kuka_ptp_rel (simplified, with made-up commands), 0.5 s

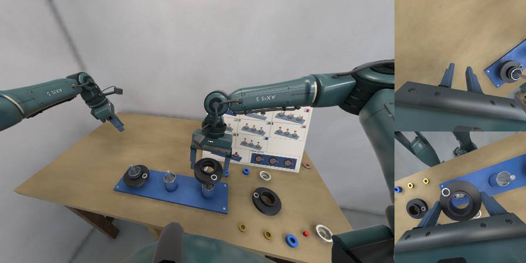R joints 108 34 -108 109 -62 76 -86, 365 -90 141, -26 12 -96, 44 90 0, 91. L joints 98 28 -107 44 -62 78 -59, 644 252 146, 9 -26 -96, -94 -33 0, 28. Torso joints 332. Base. Camera 115 -14 492, 78 -12 -61, -16 -99 0

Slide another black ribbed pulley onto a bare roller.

R: PTP_REL {A1 -3.05, A2 -17.53, A3 2.96, A4 -14.60, A5 1.35, A6 5.08, A7 -15.89}
R: GRIP(81.2)
L: PTP_REL {A1 0.08, A2 -0.04, A3 0.02, A4 -0.08, A5 0.02, A6 0.12, A7 -0.01}
SET_torso({t1 -1.1})
